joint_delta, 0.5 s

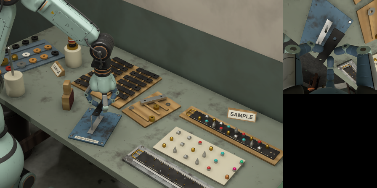R joints 52 6 117 11 51 11, 238 -303 99, -1 1 -100, 34 -94 -1, 26, tips 0 -26 133, 15 11 131, -16 11 130. Torso joints 147. Base. Camera -756 -1235 1133, 65 49 -58, 62 -78 2

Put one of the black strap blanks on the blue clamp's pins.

R489483544502472504485t500504498i499497499m501497499 B500500500
